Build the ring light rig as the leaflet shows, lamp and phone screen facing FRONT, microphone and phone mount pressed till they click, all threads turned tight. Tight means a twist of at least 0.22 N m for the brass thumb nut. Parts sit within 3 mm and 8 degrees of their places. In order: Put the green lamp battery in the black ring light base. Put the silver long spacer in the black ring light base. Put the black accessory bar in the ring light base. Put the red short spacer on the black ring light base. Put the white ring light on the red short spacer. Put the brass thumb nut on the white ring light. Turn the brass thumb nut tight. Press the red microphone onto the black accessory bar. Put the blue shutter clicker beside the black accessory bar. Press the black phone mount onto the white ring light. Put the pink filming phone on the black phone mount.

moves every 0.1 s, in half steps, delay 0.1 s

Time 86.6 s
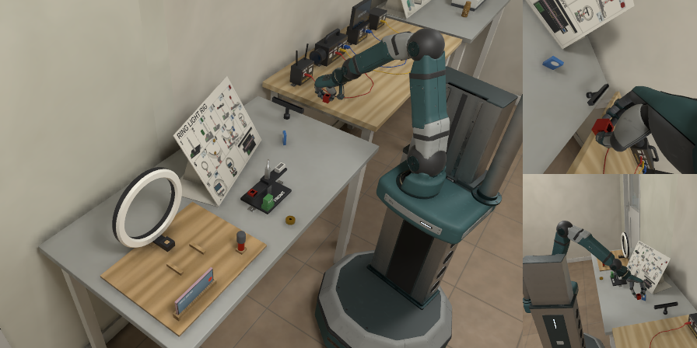C540 R573743655523590536416499555020t515526624i521561625m504561625e620643559

R546464480499506498500
R527482491499504498500
R512494498
hold
hold
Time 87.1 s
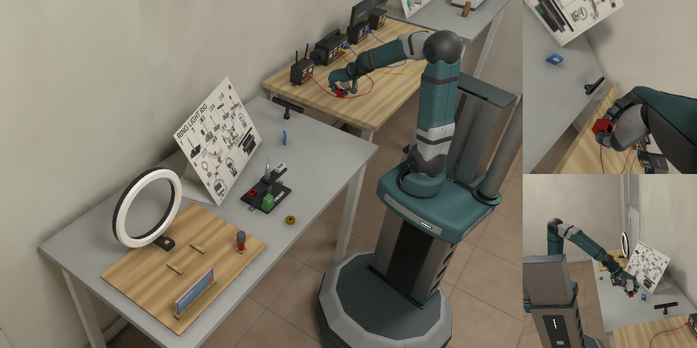C540 R583735651525590535419499559020t515526624i521561625m504561625e626640549

hold
Rt500515496
B503500502
B512500511
B526501523
R495498497 B539501536
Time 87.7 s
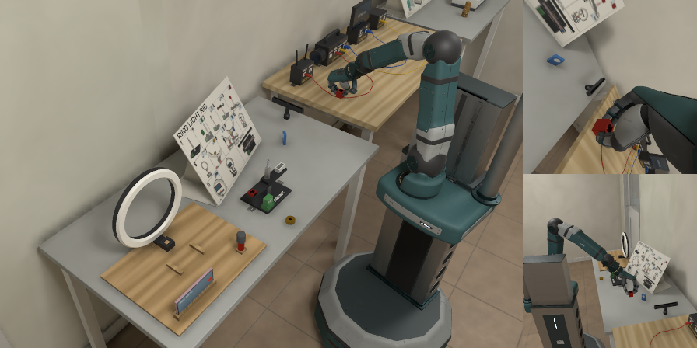C540 R581735649524590535419500558020t515526624i521560625m504561625e625640548

B549502545
B557503552
R500500498 B562503557
B564503557
R500500498500500500500 B563503557
